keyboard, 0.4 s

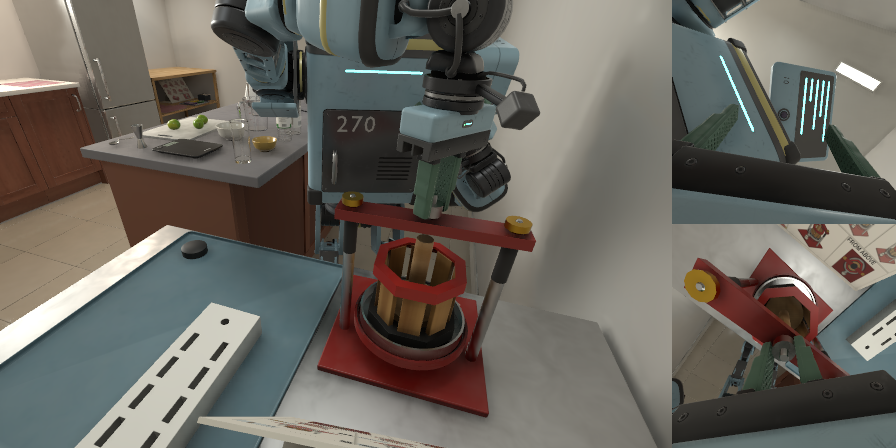R 130 186 380, 0 100 0, -80 0 -60, 27. L 225 102 719, -59 -79 14, 63 -56 -54, 110. Base. Camera 1337, 2 50 87, 100 -3 0

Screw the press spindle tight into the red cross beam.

R> e47 x12
